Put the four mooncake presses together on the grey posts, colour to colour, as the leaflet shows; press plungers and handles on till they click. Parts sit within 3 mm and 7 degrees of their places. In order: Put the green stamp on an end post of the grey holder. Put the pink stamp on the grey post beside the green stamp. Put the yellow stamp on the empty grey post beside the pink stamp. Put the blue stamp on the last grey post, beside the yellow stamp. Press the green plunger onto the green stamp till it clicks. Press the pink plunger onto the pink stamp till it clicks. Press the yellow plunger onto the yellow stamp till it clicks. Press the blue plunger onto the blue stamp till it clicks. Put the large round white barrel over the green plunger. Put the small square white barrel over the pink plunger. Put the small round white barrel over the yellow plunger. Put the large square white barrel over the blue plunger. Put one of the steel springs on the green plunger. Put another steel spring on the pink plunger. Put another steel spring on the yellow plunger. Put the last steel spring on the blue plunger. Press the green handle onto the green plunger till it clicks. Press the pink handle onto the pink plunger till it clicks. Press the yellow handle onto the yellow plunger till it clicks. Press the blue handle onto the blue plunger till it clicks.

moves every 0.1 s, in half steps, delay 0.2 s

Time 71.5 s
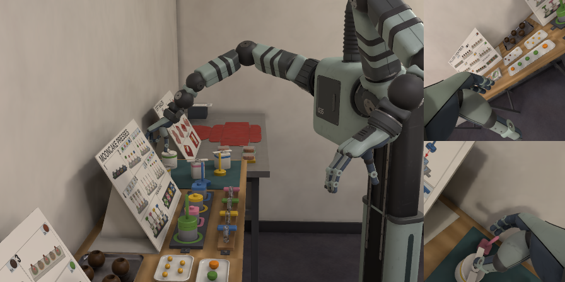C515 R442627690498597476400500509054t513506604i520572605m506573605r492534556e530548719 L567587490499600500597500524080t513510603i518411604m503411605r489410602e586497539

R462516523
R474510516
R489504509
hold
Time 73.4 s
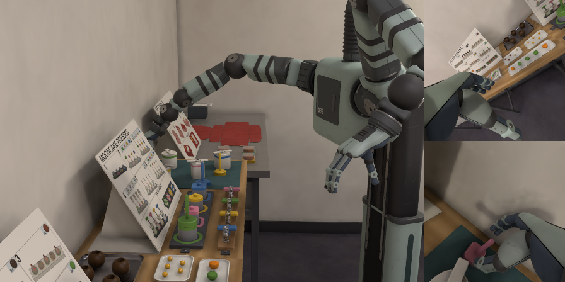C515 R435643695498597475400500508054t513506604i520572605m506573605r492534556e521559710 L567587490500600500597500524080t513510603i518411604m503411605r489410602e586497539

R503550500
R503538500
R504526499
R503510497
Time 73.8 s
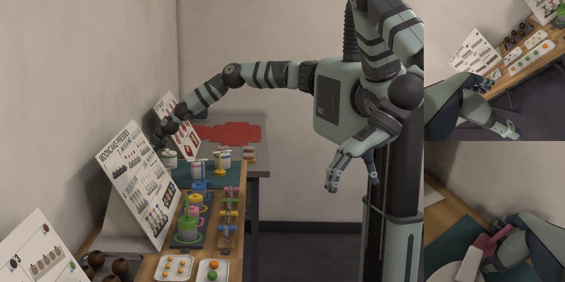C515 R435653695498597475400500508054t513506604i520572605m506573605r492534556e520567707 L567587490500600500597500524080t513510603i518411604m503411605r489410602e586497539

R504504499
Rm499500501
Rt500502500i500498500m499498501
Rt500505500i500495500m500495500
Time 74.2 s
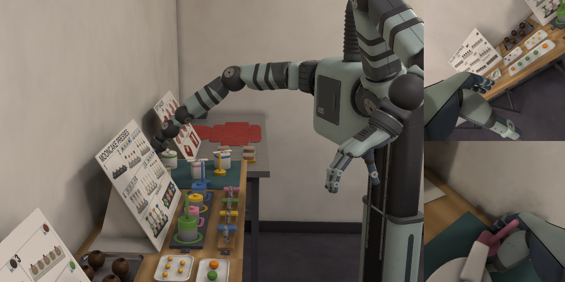C515 R435654695497597475400499508054t513506604i520572605m505573605r492534556e519568707 L567587490499600500597501524080t513510603i518411604m503411605r489410602e586497539

Rt500505500i500495500m500495500
Rt500505500i500495500
Rt500504500i500495500m500495500
Rt500504500i500495500
Rt500504500i500495500
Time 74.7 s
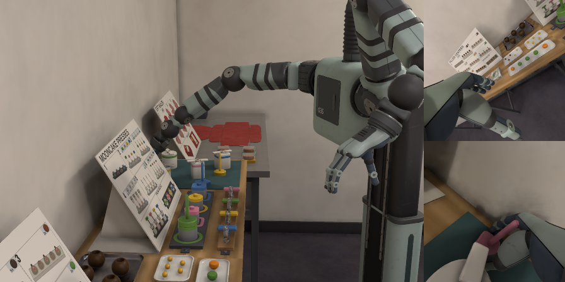C515 R434654695497597475400499508045t513511604i520566605m506571605r492534556e519568707 L567587490500600500597500524080t513510603i518411604m503411605r489410602e586497539

Rt499500500i500500501m500495500
Rt500499500i500501500
hold
hold
Rm499495500
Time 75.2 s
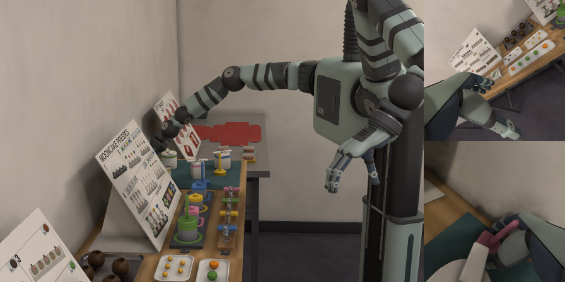C515 R434654695497597475400499508042t513512605i520564605m506568605r492534556e519568707 L567587490499600500597500524080t513510603i518411604m503411605r489410602e586497539

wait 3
R506504501m500495500
hold
hold
Rm500495500
hold
hold
Rm499495500
Rm499495500
hold
Rm500495500
Rm500494500
hold
hold
Rm499494499
Rm499494499
hold
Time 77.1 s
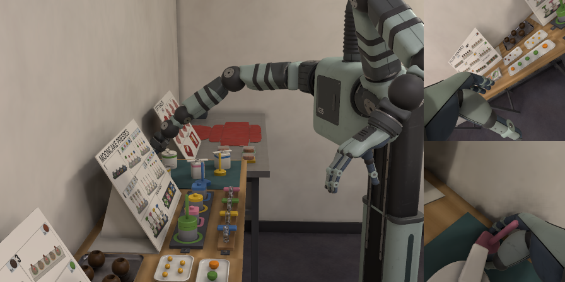C515 R434654695497597475400499508040t513512605i520564605m506565606r492534556e519568707 L567587490499600500597500524080t513510603i518411604m503411605r489410602e586497539

hold
Rm500495500
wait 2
Rm500494500
hold
Rm499493499
Rt500506500i500497500m499496499r500500499
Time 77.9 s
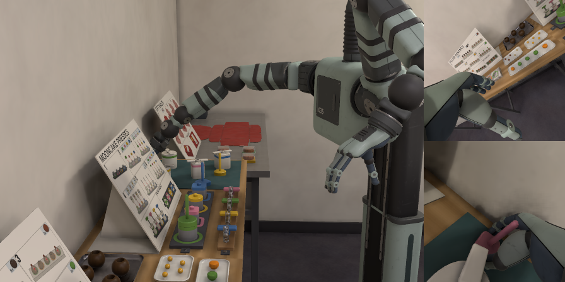C515 R434654695497597475400499508039t513512605i520564605m506563606r492534556e519568707 L567587490499600500597500524080t513510603i518411604m503411605r489410602e586497539

Rt501514498i499494499m499493497r500500498
Rt501521496i499491498m499490496r500500497
Ri499491498m499488496
R507502502t501520496i499490498m500487497r500500498
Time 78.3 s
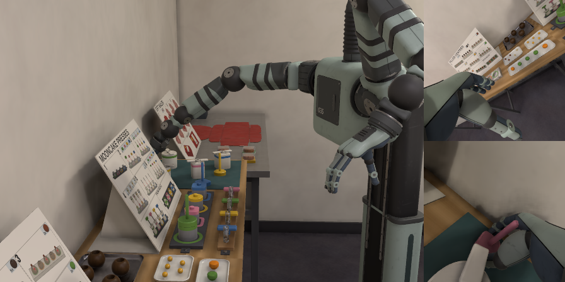C515 R434654695497597475400499508035t513515604i520563605m505562605r492534553e519568707 L567587490499600500597500524080t513510603i518411604m503411605r489410602e586497539

R507486502r500500498
R507468502r500500498
R504438499t501517496i499492499m499490497r500500498
R507420496t500514497i500494499m499491497r500500498
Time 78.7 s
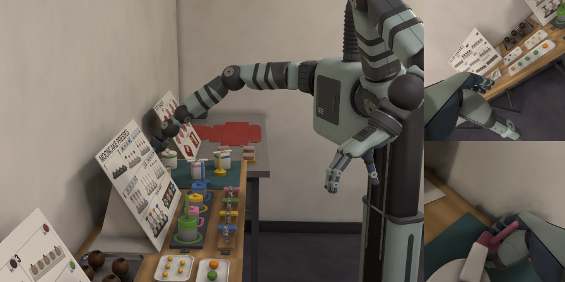C515 R435652695498597475400500508035t513514605i520562605m506561606r492534551e520565708 L567587490500600500597500524080t513510603i518411604m503411605r489410602e586497539

R518412490t500515497i500493499r500500498e521444529
R533418483t500515497i500494499m500492498r500500498e532446536
R552434473r500501498e539454541
R571454463502500499500t501517497i499493499m500491498
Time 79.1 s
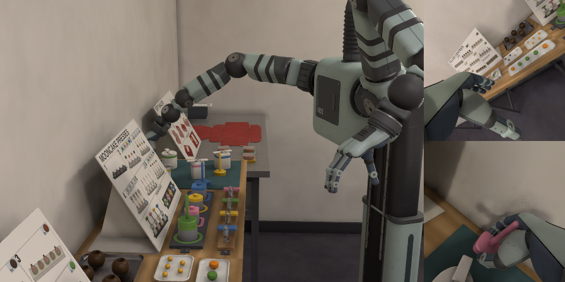C515 R438635693498597475400500508035t513514604i520562605m505561605r492534549e525554715 L567587490500600500597500524080t513510603i518411604m503411605r489410602e586497539

R584470454t501515497i499494499
R592480448t501517497i499493499r500501499
R597488444500502500500t501519496i499492498m499489496
R597492444t501517497i499493499m500490497
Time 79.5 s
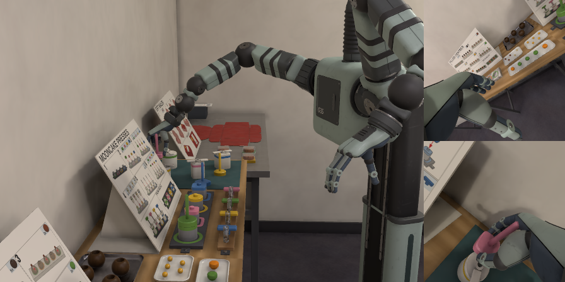C515 R454628684498597476400500508035t512514604i520562605m506562606r492535547e534548724 L567587490500600500597500524080t513510603i518411604m503411605r489410602e586497539

R594494441t501519496i499492498r500501500
R589494435t501515497i499494499m500492498
R579496425
R568498416e461478462
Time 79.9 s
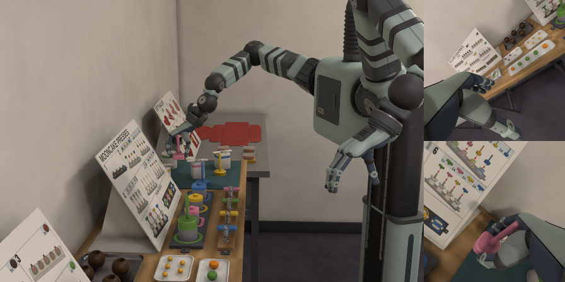C515 R473627672497597476400499509035t512514604i520562605m506561606r492536547e540548728 L567587490499600500597500524080t513510603i518411604m503411605r489410602e586497539

R549500405500502500500i500494499e437468433
R533504398e421462404
R518506392e418464381
R508506390e426474369
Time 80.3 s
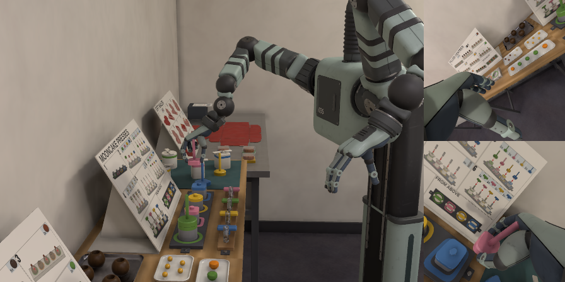C515 R484627653496597476401499510035t512514604i520562605m506562606r492536547e529541715 L567587490500600500597500524080t513510603i518411604m503411605r489410602e586497539

R501508391e439486369
R499508392499502498500e453496370
R498510393e464506374
R496512394e475514381
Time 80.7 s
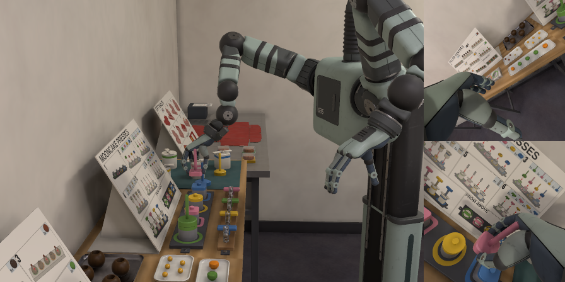C515 R484629630497597476401500510035t512514604i520562605m506562606r492536547e516537688 L567588490500600500597500524080t513510603i518411604m503411605r489410602e586497539

R496514400e484522389
R496516407e491526401
R498520424498502501500
R499522442
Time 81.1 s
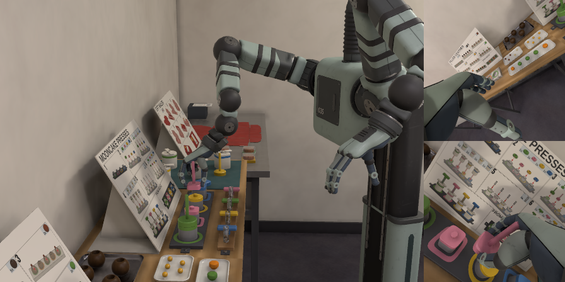C515 R483632608497597476401500511035t512514604i520562605m506562606r492536547e512541666 L567588490500600500597500524080t513510603i518411604m503411605r489410602e586497539

R500522462
R501518476
R501510492
hold
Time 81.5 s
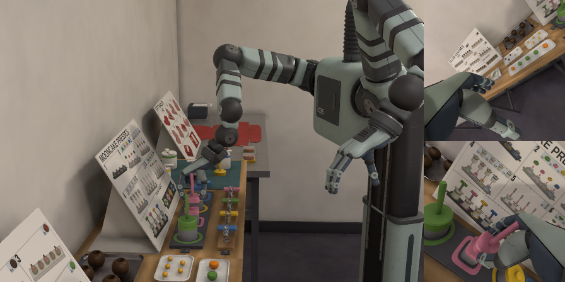C515 R483637598497597475401500512035t512514604i520562605m506562606r492536547e512545655 L567588490499600500597500524080t513510603i518411604m503411605r489410602e586497539

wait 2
R501498502
Rt502518497i499493499m499490497
R497502503502500499500t502524495i499490498m499487496
R494506505t502524494i499489498
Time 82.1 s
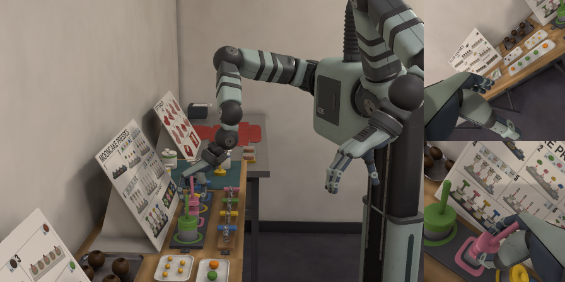C515 R483637598497597475401500512035t513514604i520562605m505561606r492536547e512546655 L567588490499600500597500524080t513510603i518411604m503411605r489410602e586497539

R495508504t502525493i499487497m500486495
R498508504
R501510502
R503512503
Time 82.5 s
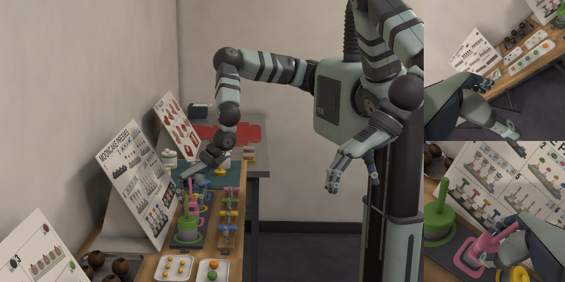C515 R482639598497597476401500512034t513515604i520562605m505561606r492536547e512547655 L567588490499600500597500524080t513510603i518411604m503411605r489410602e586497539

R503512503
R503512503
R501514502t502527492i498487497m500485495
R501516502t501526493i498488497m500486495
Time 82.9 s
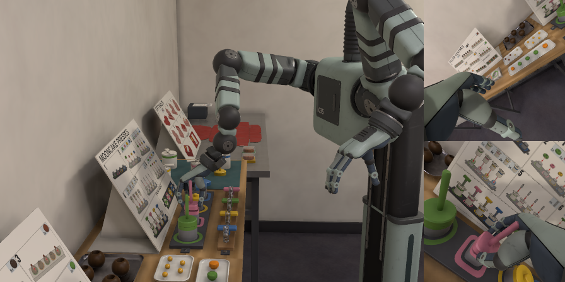C515 R482642598497597476401500512034t513514604i520561605m505561605r492536547e512549654 L567588490499600500597500524080t513510603i518411604m503411605r489410602e586497539

R501520502t502529492i498487497m499486496
R501524502t502533490i498486497m499484495
R503526503t503536488i498484496m499483495
R501526504
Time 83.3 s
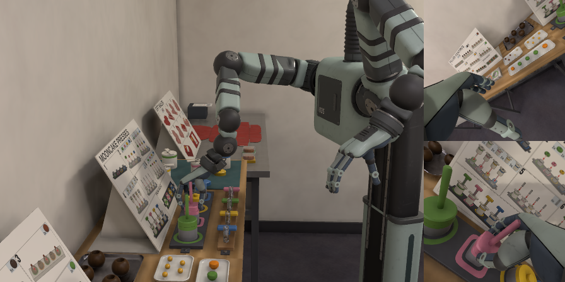C515 R482644598496597475401499512034t513514604i520560605m506560605r492536547e512550654 L568587490499600500597501524080t513510603i518411604m503411605r489410602e586497539

Rm499483494
R502518506
R502508506
R502498506
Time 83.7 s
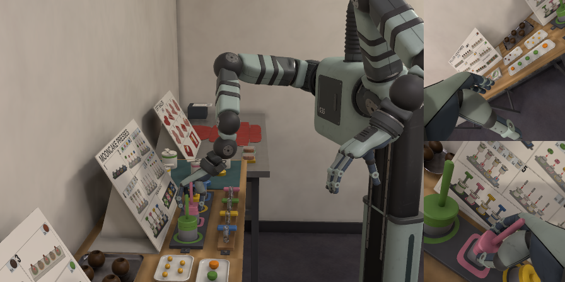C515 R482644598497597475401500512033t513513605i520560605m506560605r492536547e512551654 L568587490499600500597501524080t513510603i518411604m503411605r489410602e586497539

R501488504
R503482503
R504484505t502533489i499486496m498485494
R505490503t502530491i499488497m499486495
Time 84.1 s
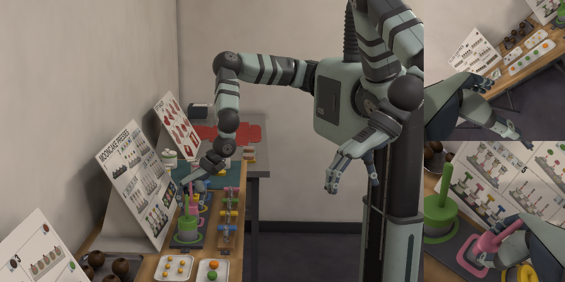C515 R481643598497597476401500512033t513514605i520560605m506560605r492536547e512549654 L567588490500600500597500524080t513510603i518411604m503411605r489410602e586497539

Rt502526493i499489497m499487496
hold
hold
hold
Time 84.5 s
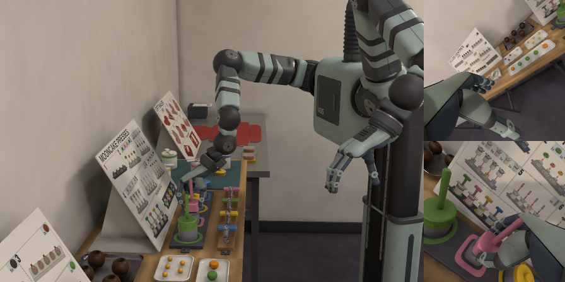C515 R482641598497597476401500512034t513514605i520560605m505560605r492536547e512548654 L567587490499600500597501524080t513510603i518411604m503411605r489410602e586497539

R500500503
R499500506
hold
hold
hold
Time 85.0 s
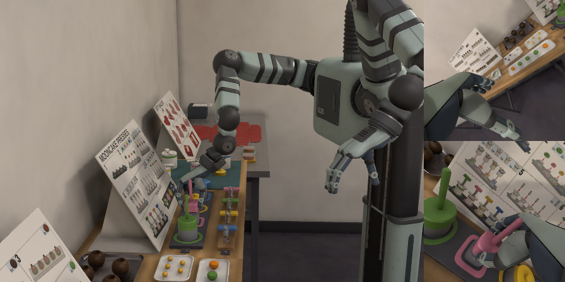C515 R482642599497597476401500512034t513514605i520560605m505560605r492536547e512548654 L567588490499600500597500524080t513510603i518411604m503411605r489410602e586497539

R502506499t500523495i499490498m500488496
R503512497t500516497i499493498m500492497
R504510499t500506499i500498499m500497499
Rt501500500i500501500m499500500
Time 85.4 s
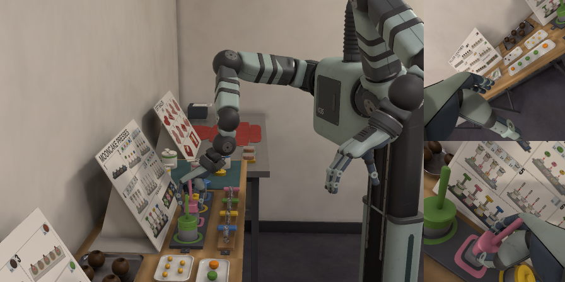C515 R482643598497597476401500512034t513513605i520560605m506560605r492536547e512549654 L567587490499600500597500524080t513510603i518411604m503411605r489410602e586497539

Rm500501500
Rt500500499i500501500m500501500
Rt499500500i500501500m500501500
Rt500498500i500503500m500503500
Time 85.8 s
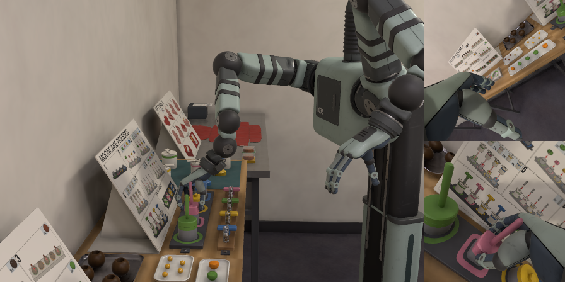C515 R482644598497597476401500512038t514511604i520562605m505562606r492536547e512550653 L567588490499600500597500524080t513510603i518411604m503411605r489410602e586497539

Rt499495500i500506500m500507500r500499502
Rt499494500i500509500m500509500r500499504
Rt499494500i500509500m500509500r500499504
Rr500499505
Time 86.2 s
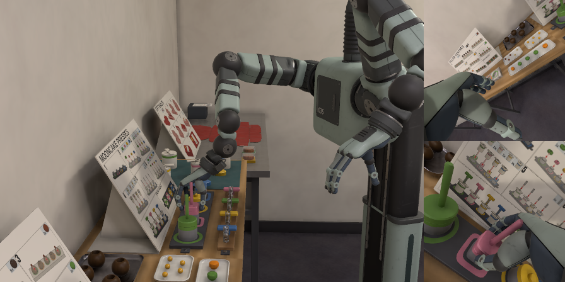C515 R482644598497597476401500512049t513507604i520568605m505569606r492535549e512550653 L567588490499600500597500524080t513510603i518411604m503411605r489410602e586497539

Rt500499500r500499504
R501496502r500499503
R503482503r500499502
R503466510
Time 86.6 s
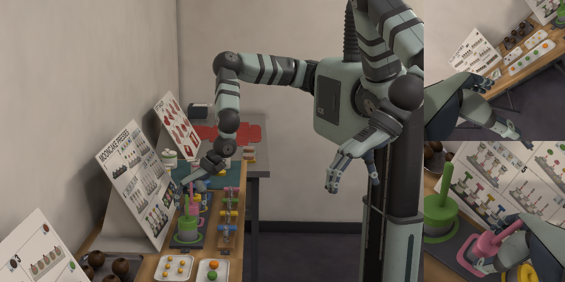C515 R482643598497597476401500512057t513504604i520574605m505574606r492534554e512550653 L567588490499600500597500524080t513510603i518411604m503411605r489410602e586497539

R506450523e502468527
R510444538e501464543
R515450563501498502500
R518462586
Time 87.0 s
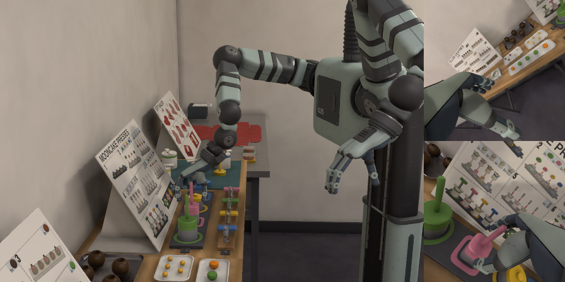C515 R483635602497597476401500512057t513504604i520574605m505574606r492533555e512543659 L567588490499600500597500524080t513510603i518411604m503411605r489410602e586497539

R523472600
R525478606498500501500
R523480608
R523482608501500502500e529494618
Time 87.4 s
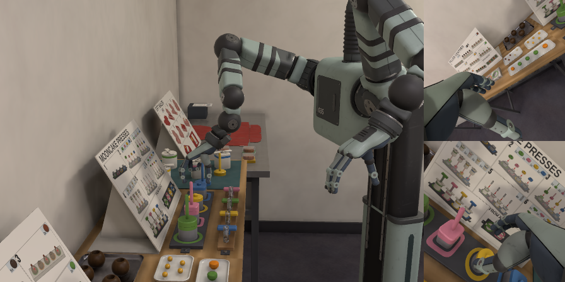C515 R487628621496597476401499511057t513504604i520574605m505574606r492533555e514536677 L567587490499600500597500524080t513510603i518411604m503411605r489410602e586497539

R525482609501498502500
R525486609
R525488609
R526490608501500502500
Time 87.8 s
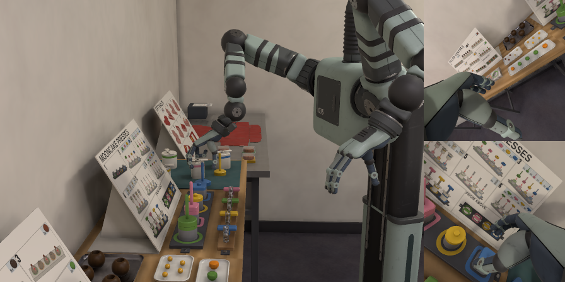C515 R492625646495597476401498510057t513504604i520574605m505574606r492533555e523536704 L567587490499600500597500524080t513510603i518411604m503411605r489410602e586497539

R525492603500500503500
R523494598
R521498592
R522500583
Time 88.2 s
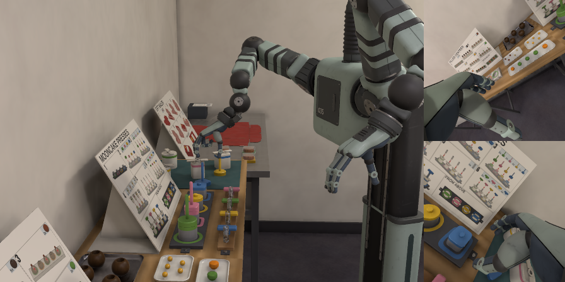C515 R496623665494597476401496510057t513504604i520574605m505574606r492533555e545549732 L567587490499600500597500524080t513510603i518411604m503411605r489410602e586497539

R522504580500498500500e628644537
R522510590501498502500e633630510
R525518603e631608493
R527520602501500502500
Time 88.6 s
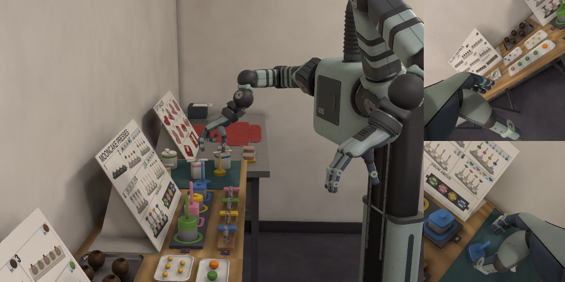C515 R500625686494597476400496509057t513504604i520574605m505574606r492533555e573578741 L567587490500600500597500524080t513510603i518411604m503411605r489410602e586497539

R523522595
R519522580501500502500
R515518563
R511514545
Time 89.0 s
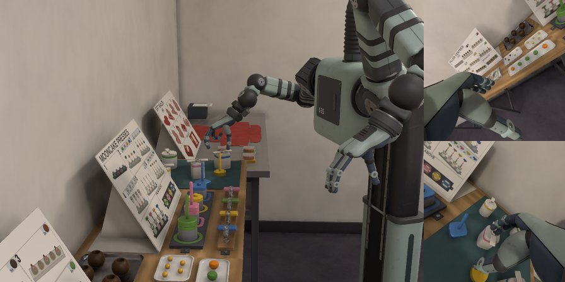C515 R504629703493597476401495509057t513504604i520574605m505574606r492533555e593592737 L567587490499600500597501524080t513510603i518411604m503411605r489410602e586497539

R508508529
R504504515
R504500505
hold
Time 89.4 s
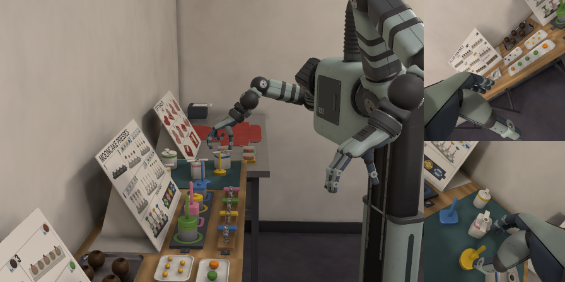C515 R506631710493597476401495509057t513504604i520574605m505574606r492533555e597593735 L567587490500600500597500524080t513510603i518411604m503411605r489410602e586497539

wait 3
R500498497
hold
hold
R502500499
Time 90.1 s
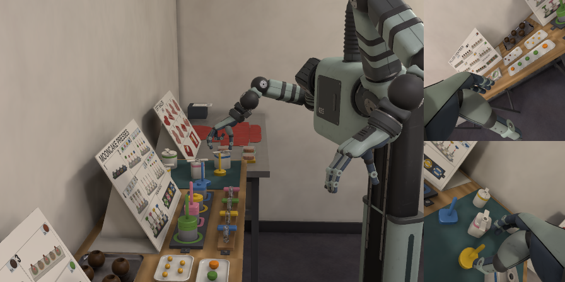C515 R506631709493597476401495509057t513504604i520574605m505574606r492533555e597593735 L567587490500600500597500524080t513510603i518411604m503411605r489410602e586497539

R503512497
R504528499498500501500
R503546500e513530481
R503554500e515532480
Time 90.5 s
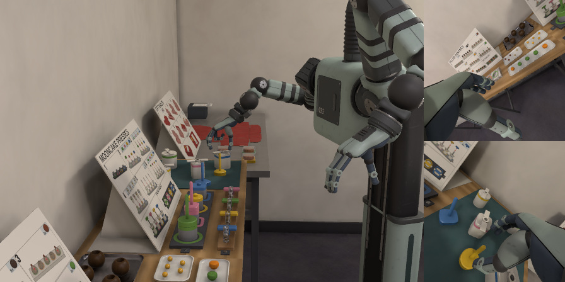C515 R506633709493597476401495509057t513504604i520574605m505574606r492533555e598594735 L567587490500600500597500524080t513510603i518411604m503411605r489410602e586497539

R502560499e515512490
R502560499e515490503
R503556500e509486505
R503550500e506498501
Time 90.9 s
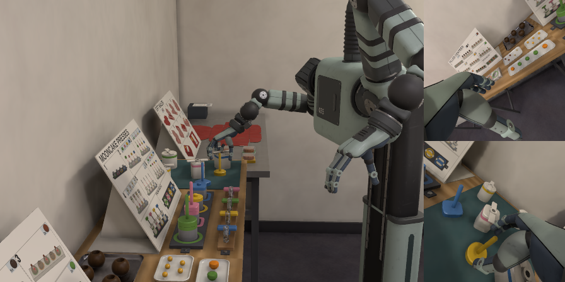C515 R506646709493597476401495509057t513504604i520574605m505574606r492533555e600597733 L567587490500600500597500524080t513510603i518411604m503411605r489410602e586497539

R503538500e503504497
R502526499e500500500
R502512499e501496502
R503504500
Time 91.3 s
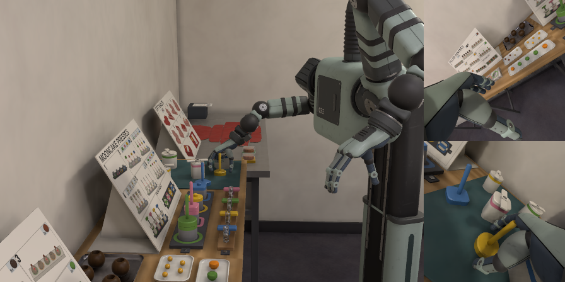C515 R506654709493597476401495509057t513504604i520574605m505574606r492533555e601597733 L567587490500600500597500524080t513510603i518411604m503411605r489410602e586497539

Rt500504500i500496500m500497500
Rt500506500i500495500m500495500
Ri500494500
Rt500506500i500495500m500495499
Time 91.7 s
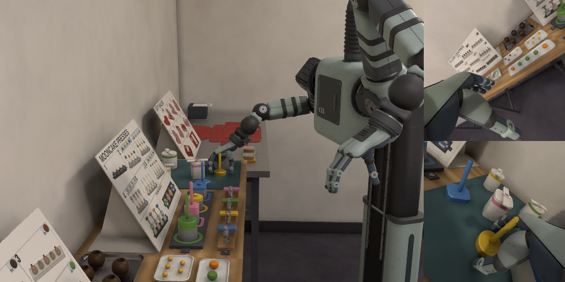C515 R506655709493597476401495509055t513505604i520572605m505573606r492533555e601596733 L567587490499600500597501524080t513510603i518411604m503411605r489410602e586497539

Ri500495500m500495499
Rt499506500i500495500m500495500
Ri500495500m500495500
Rt499506500i500495500m500495500
